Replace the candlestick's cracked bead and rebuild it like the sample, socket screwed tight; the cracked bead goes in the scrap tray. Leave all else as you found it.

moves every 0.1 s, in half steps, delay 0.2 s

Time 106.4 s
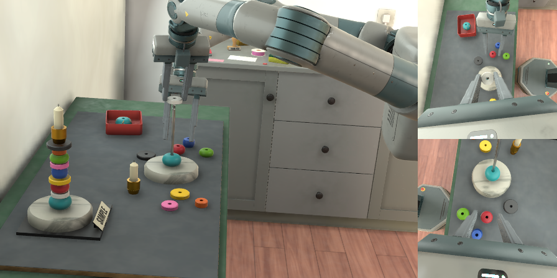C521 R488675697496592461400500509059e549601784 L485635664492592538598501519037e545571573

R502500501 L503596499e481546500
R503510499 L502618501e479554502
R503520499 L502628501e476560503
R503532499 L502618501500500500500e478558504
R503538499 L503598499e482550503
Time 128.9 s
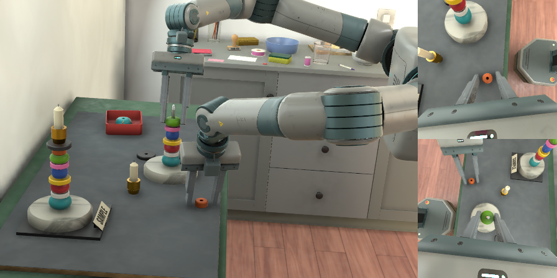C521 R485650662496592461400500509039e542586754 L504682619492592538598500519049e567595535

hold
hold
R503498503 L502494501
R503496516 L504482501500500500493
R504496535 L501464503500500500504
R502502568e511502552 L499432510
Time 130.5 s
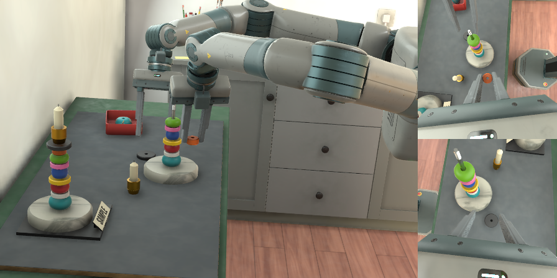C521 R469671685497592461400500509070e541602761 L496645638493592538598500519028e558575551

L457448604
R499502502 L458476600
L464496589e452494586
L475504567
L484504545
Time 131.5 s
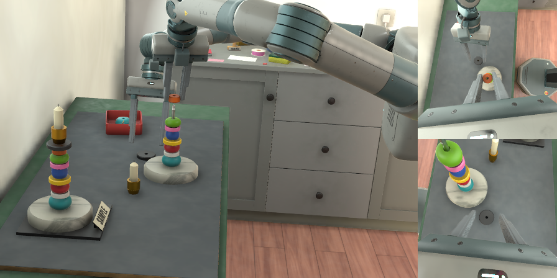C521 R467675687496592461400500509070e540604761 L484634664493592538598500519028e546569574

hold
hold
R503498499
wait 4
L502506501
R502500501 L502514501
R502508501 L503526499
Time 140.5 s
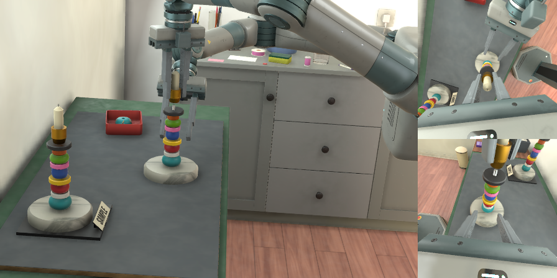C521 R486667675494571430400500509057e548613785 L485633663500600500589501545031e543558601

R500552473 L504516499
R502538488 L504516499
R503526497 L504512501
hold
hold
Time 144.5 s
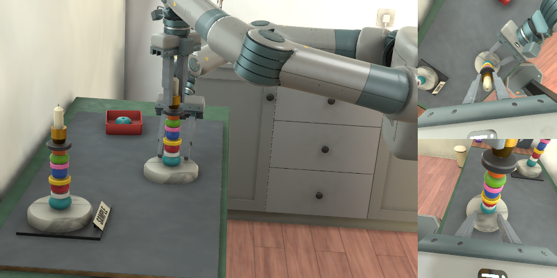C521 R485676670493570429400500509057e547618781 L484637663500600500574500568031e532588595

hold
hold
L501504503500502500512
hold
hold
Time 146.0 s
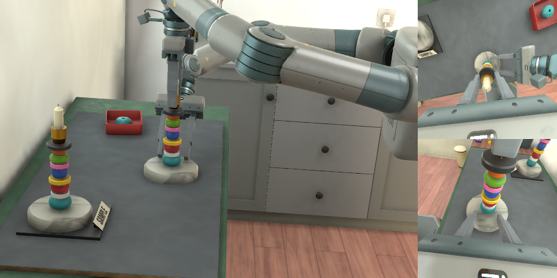C521 R485676670493570429400500509057e547618781 L484637664500600500492500600043e533586595

L501498498502352501500
L503498499500350500500
L503500499500350500500e505482506
L502500501500350500500
L500498500500352500500
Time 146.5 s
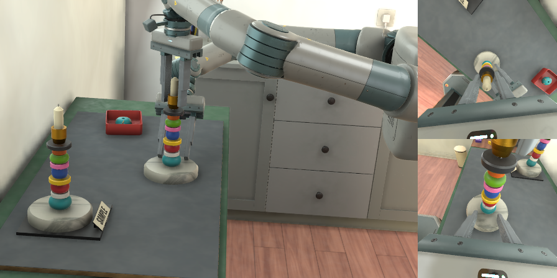C521 R485676670493570429400500509057e547618781 L485637663500600500411500546043e534582595

L502496501500352500500e504482508
L501498498500352500500
L502498501500352500500e506478508
L502498501500352500500
L503498499500350500500
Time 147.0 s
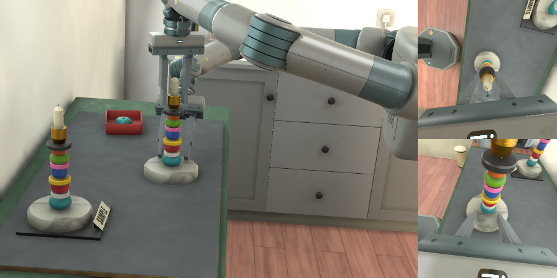C521 R485676670493570429400500509057e547618781 L484637663500600500413500450043e535578595

L503498499502350501500e506480506
L501498498502350501500
L502498501502352501500e508476509
L500500500500352500500
L502498501500352500500e508474513
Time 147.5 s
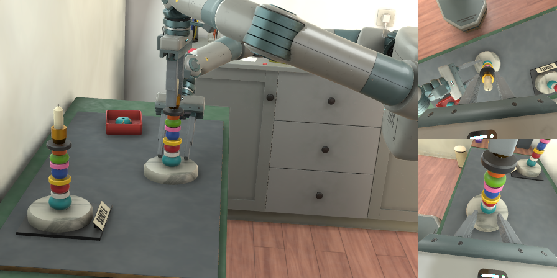C521 R485676670493570429400500509057e547618781 L484637663500600500497500400043e536573596

L500498500500352500500
L503498499500352500500
L503498499500352500500e508474513
L503500499502352501500
L500498500502350501500e512468516
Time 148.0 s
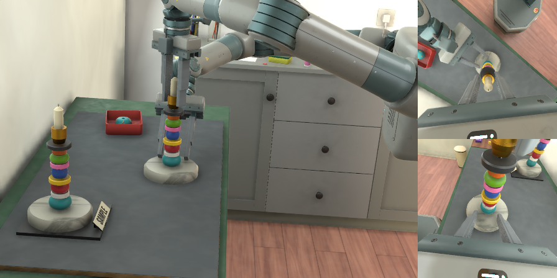C521 R485676670493570429400500509057e547618781 L484637664500600500576500435043e538569597

L500498500502350501500
L500498500500358500500
L503498499500396500500
hold
hold
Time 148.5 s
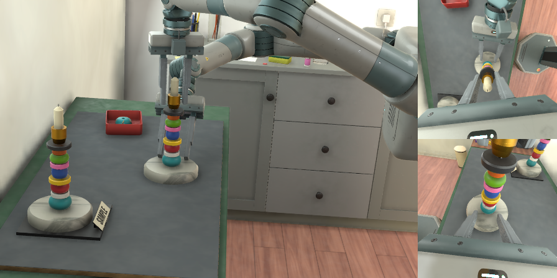C521 R485676670493570429400500509057e547618781 L484637664500600500594500535043e541562600

L503498499500492500500
hold
hold
L500500500500500500460
L500500500500500500460
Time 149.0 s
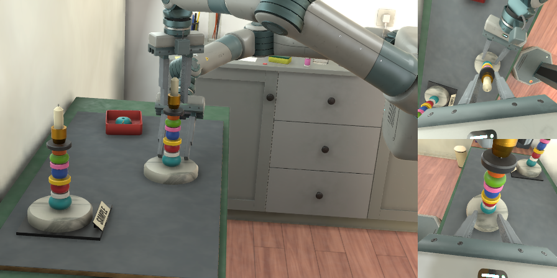C521 R485676670493570429400500509057e547618781 L485637663500600500589500545043e541561600

L502500501500500500470
hold
L502500501500508500500
L502500501500546500500e493512502
L502500501500590500500
L502500501500624500500
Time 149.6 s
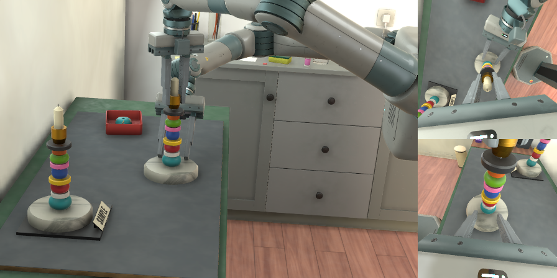C521 R485676670493570429400500509057e547618781 L484637663500600500592500540030e541562600

L502500501500640500500e485534493
L500500500500646500500
L500500500500648500500
L500500500500650500500e485534495
L500500500500650500500
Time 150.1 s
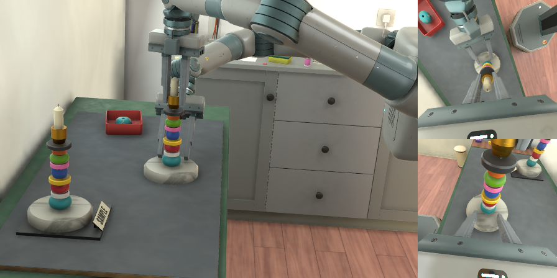C521 R485676670493570429400500509057e547619781 L485637663500600500588500453031e539567597

L500500500500650500500
L498500499500650500500e488530498
L497500501500650500500
L497500501500650500500
L499500502500650500500e489530501
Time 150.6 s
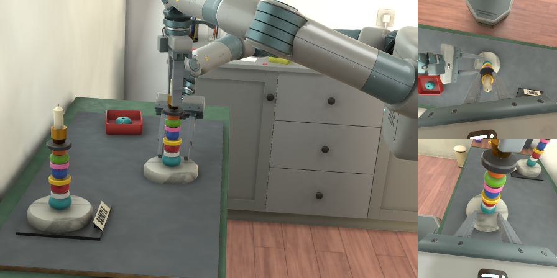C521 R485676670493570429400500509057e547618781 L485637663500600500506500400031e537573596

L499500502502650501500
L499500502502650501500e491524501
L499500502502650501500
L499500504500650500500
L501500504500650500500e490526505
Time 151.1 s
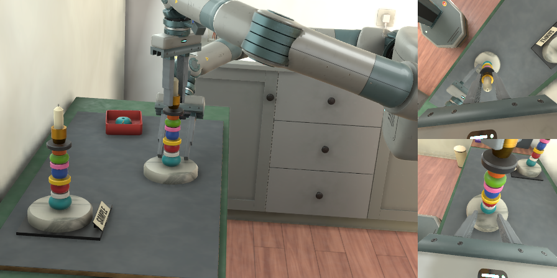C521 R485676670493570429400500510057e547618781 L485637663500600500418500442031e535578595

L501500504500650500500
L501500504502650501500e492520504
L501500503502650501500
L503500503500650500500
L503500505500650500500e492522506
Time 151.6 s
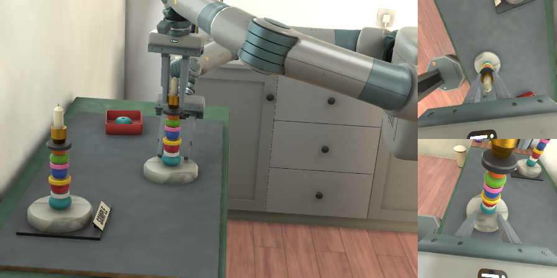C521 R485676670493570429400500509057e547618781 L484637663500600499408500539031e534582595

L503500505500650500500
L503500503500650500500e494514505
L503500503500652500500
L503500503500652500500
L503500503500650500500e494518506
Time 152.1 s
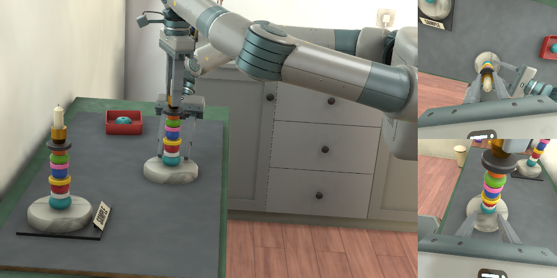C521 R485676670493570429400500509057e547618781 L484637663500600500484500599031e533585595

L504500501500650500500
L504500501500642500500
L504500501500606500500
hold
hold
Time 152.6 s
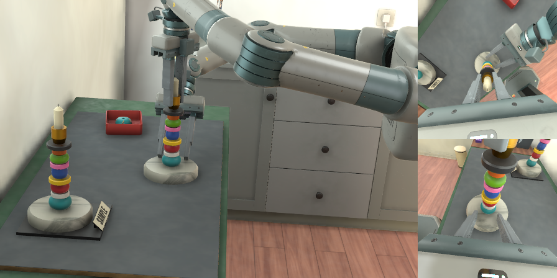C521 R485676670493570429400500509057e547618781 L484637663500600500572500569031e532588595

hold
hold
hold
L504500501500500500512
hold
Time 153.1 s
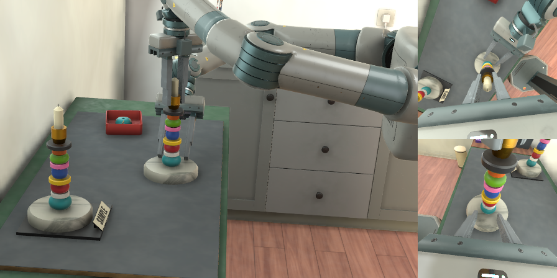C521 R485676670493570429400500509057e547618781 L484637663500600500580500561031e532589595

hold
hold
L501498498500492500500
L501498498500454500500e501492504
L501498498500412500500
L502498501500376500500
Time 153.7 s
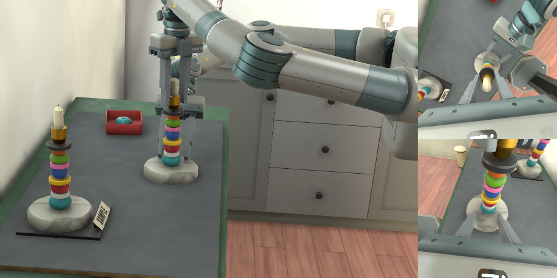C521 R485676670493570429400500509057e547618781 L485637663500600500578500562043e532589595

L502498501500360500500e503486505
L502498501500352500500
L500498500500350500500
L501500498500350500500e503484503
L501500498500350500500
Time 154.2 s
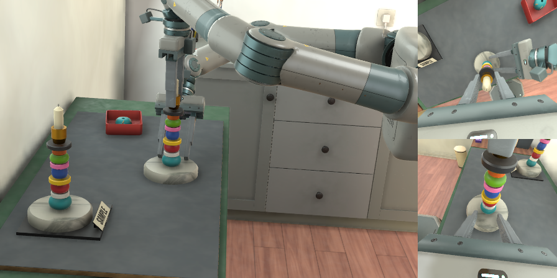C521 R485676670493570429400500509057e547619781 L485637663500600500506500600043e533586595

L503500499500350500500
L502498501500350500500e503486505
L502498501500350500500
L502498501500350500500e504482508
L502500501500350500500
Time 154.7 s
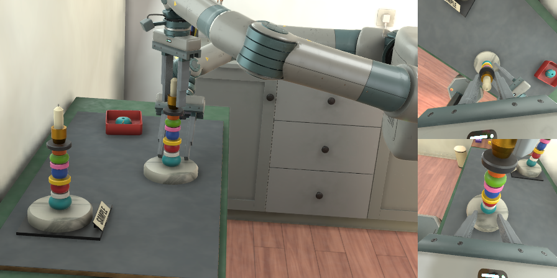C521 R485676670493570429400500509057e547618781 L484637663500600500418500558043e534582595

L502498501500350500500
L501498498500350500500e504482508
L501498498500350500500
L503498499500350500500e506478508
L503498499500350500500
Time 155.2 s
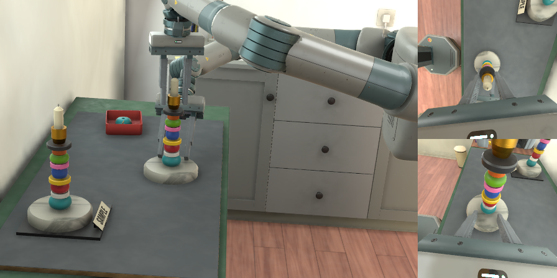C521 R485676670493570429400500509057e547618781 L484637663500600500408500461043e535579595

L502500501500350500500e505480510
L500500500502350501500
L500498500502348501500e508474509
L503500499502348501500
L503498499500350500500
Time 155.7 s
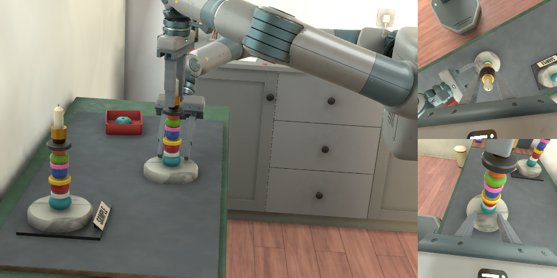C521 R485676670493570429400500509057e547618781 L484637663500600500485500401043e536574596

L502498501500350500500e509476511
L502498501500350500500
L500498500500350500500
L502498501500350500500e510474516
L501498498502350501500
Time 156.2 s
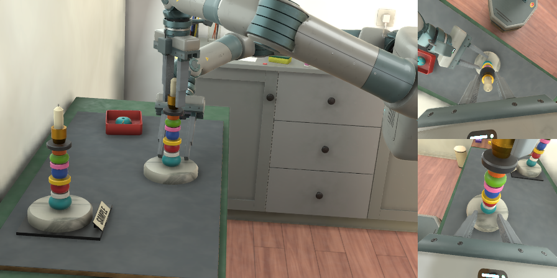C521 R485676670493570429400500509057e547618781 L484637663500600500577500436043e538569597

L503498499502350501500e512468516
L501500498500356500500
L500498500500394500500
hold
hold
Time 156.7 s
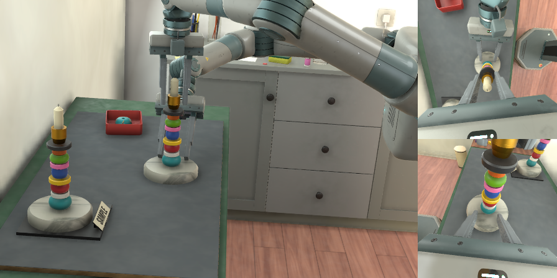C521 R485676670493570429400500509057e547618781 L485637663500600500595500530043e541563600

L503500499
hold
hold
L503498499500500500460
L503498499500500500460
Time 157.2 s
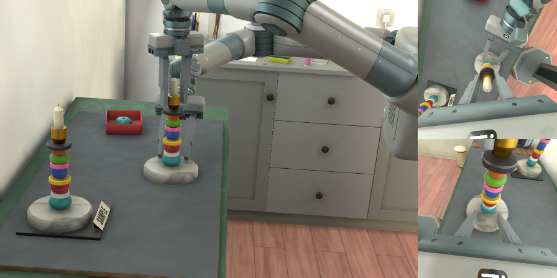C521 R485676670493570429400500509057e547618781 L484637663500600500589500546043e541562600

L503498499500500500463
hold
L502498501500508500500
L503498499500546500500
L503498499500588500500e489522494
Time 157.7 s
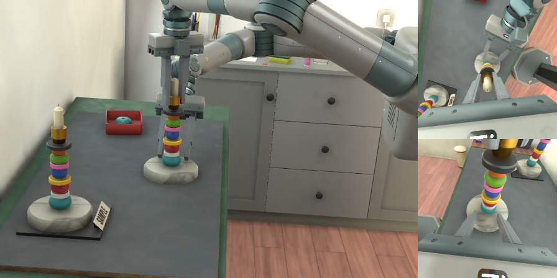C521 R485676670493570429400500509057e547618781 L484637663500600500589500546031e541562600

L503498499500624500500
L503498499500640500500
L503498499500646500500e485534493
L503498499500648500500
L500498500500650500500
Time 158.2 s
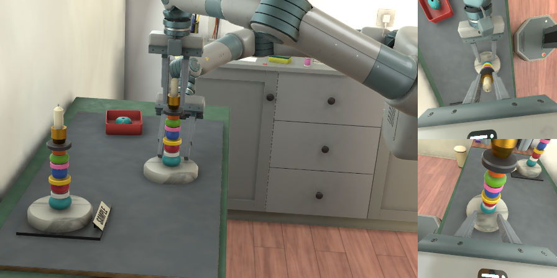C521 R485676670493570429400500509057e547618781 L485637663500600500596500473031e539567597

L500498500500650500500e488530498
L500498500500650500500
L500498500500650500500
L500498500500650500500e487530500
L500498500500650500500
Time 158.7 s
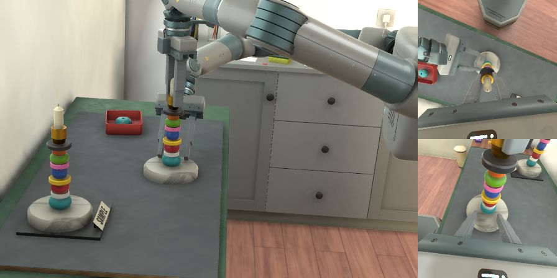C521 R485676670493570429400500509057e547618781 L485637663500600500527500404031e537572596

L499498502500650500500
L499498502500650500500e491526503
L499498502500650500500
L499500502500650500500
L501500503500650500500e491526503
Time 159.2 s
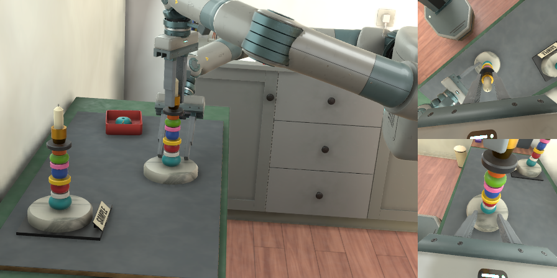C521 R485676670493570429400500509057e547618781 L485637663500600500433500426031e535577595

L501500503500652500500
L501500503500652500500e492518506
L501500504500652500500
L503500505500650500500
L503500505500650500500e494520506
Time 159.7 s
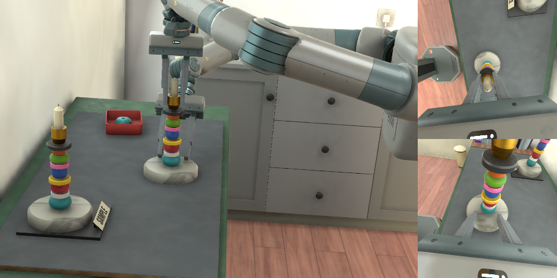C521 R485676670493570429400500509057e547618781 L484637663500600500402500519031e534582594

L503500503500650500500
L503500503500650500500
L503500503500650500500e494518506
L503500503500652500500
L505500504500652500500
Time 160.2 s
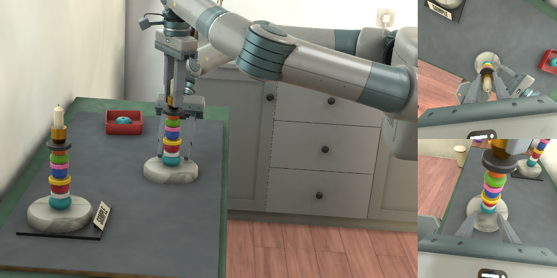C521 R485676670493570429400500509057e547618781 L484637663500600500464500593031e533585595

L505500504500652500500e493516508
L506500502500650500500
L504500501500642500500
L504500501500606500500
hold
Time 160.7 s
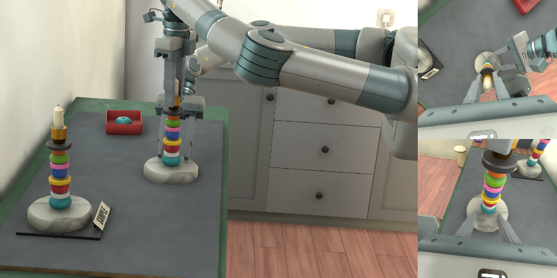C521 R485676670493570429400500509057e547618781 L484638663500600500560500580031e532588595

hold
hold
hold
hold
L504498499500500500512
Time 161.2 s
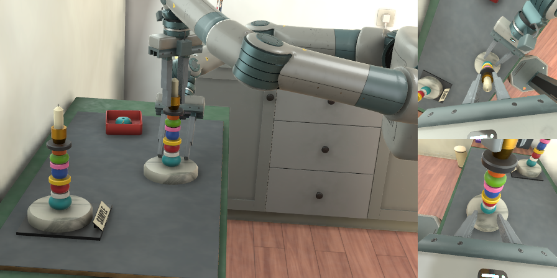C521 R485676670493570429400500509057e547618781 L484638663500600500579500561031e532589595

hold
hold
hold
L500500500500492500500e501494504
L500500500500454500500e500492506
L502500501500410500500
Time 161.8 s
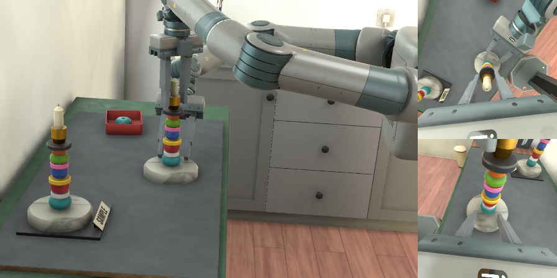C521 R485676670493570429400500509057e547618781 L485637663500600500579500561043e532589595

L502500501500376500500
L502498501500360500500e503488503
L502498501500354500500
L501498498500350500500
L503498499500350500500e503486503
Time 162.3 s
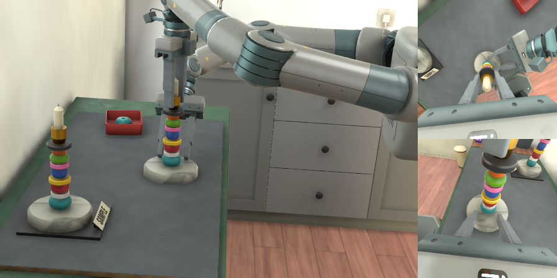C521 R485676670493570429400500509057e547618781 L485638663500600500526500597043e532587595

L501500498500350500500
L503500499500350500500
L502498501500350500500e503486505
L502498501500350500500
L502498501500350500500e504480508
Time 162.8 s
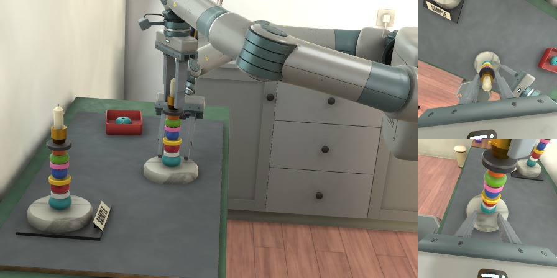C521 R485676670493570429400500509057e547618781 L485638663500600500431500573043e533584594

L502500501500350500500
L502498501500350500500
L501498498500350500500e504480508
L501498498500350500500
L501498498500350500500
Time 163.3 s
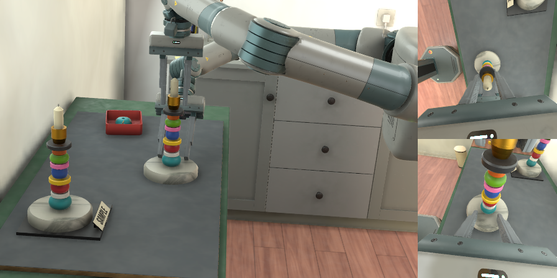C521 R485676670493570429400500509057e547618781 L485638663500600500402500480043e534580595

L502498501500350500500e506480508
L502500501500350500500
L502500501500350500500
L501498498500348500500e505480510
L503498499502348501500
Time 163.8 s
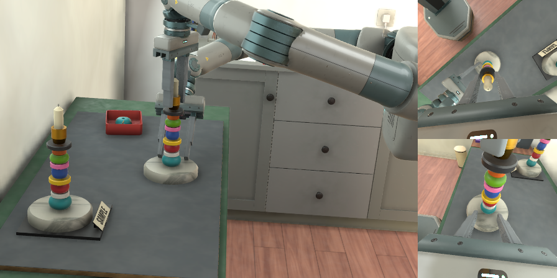C521 R485676670493570429400500509057e547618781 L485638663500600500466500406043e536576595

L501498498502350501500e510470509
L503498499500350500500
L500498500500350500500
L502498501500350500500
L502500501500350500500e508476515
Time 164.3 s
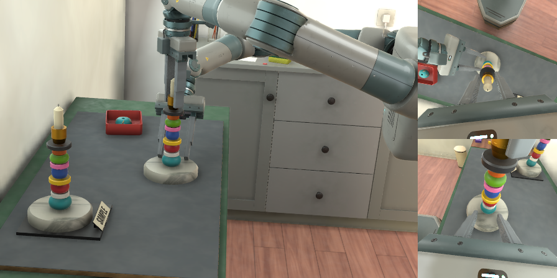C521 R485676670493570429400500509057e547618781 L485638663500600500562500422043e538570597

L503500499500350500500
L503498499499350502500
L501498498499358502500e512472516
L500498500501394503500
hold
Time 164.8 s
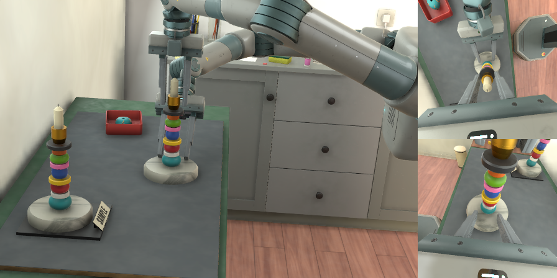C521 R485676670493570429400500509057e547618781 L485638663500600499599500512043e540564599

hold
L503498499500492500500
hold
hold
L502500501500500500460
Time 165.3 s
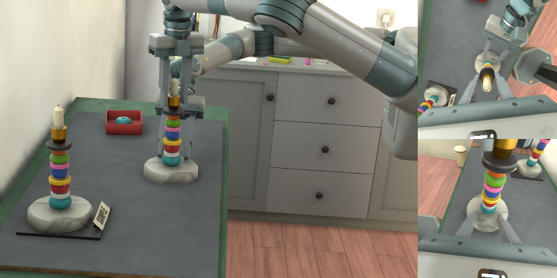C521 R485676670493570429400500509057e547618781 L484638663499600500589501546043e541562599

L502500501500500500460
L502500501500500500470
hold
L502500501500508500500
L502500501500546500500
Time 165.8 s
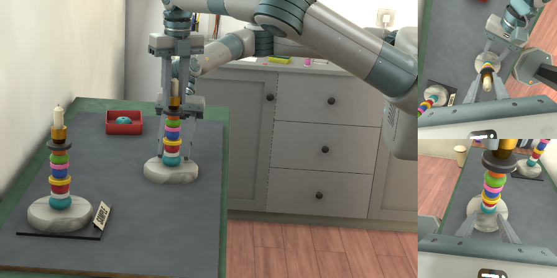C521 R485676670493570429400500509057e547618781 L484637663500600500589500547030e541562599

L502500501500590500500e489524496
L502500501500624500500
L502500501500642500500
L502500501500648500500e483536495
L502500501500650500500
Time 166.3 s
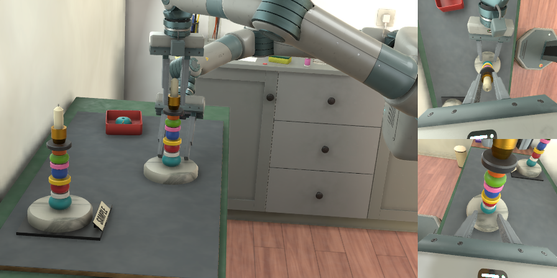C521 R485676670493570429400500509057e547618781 L485637663500600500600500493031e539566597

L502500501500650500500
L502500501500650500500e485532500
L500500500500650500500
L499500502500650500500
L499500502500650500500e487532502
